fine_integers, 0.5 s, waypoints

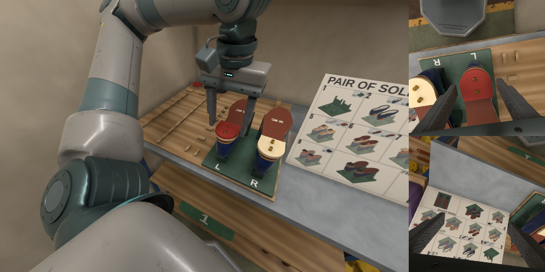R 413 -219 258, 48 26 -84, -47 88 0, 128. L 372 210 170, 8 2 -100, -23 97 0, 80. Base. Camera 114 56 411, 53 49 -69, 68 -73 0
41343,-21941,25821,-6239,25017,1867,12800,37163,20979,16993,-3464,30368,174,7992,0,0,0

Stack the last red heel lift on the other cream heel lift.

41345,-21911,25825,-6241,25013,1855,12800,49713,32816,18662,-3477,30134,192,8278,5,-21,2
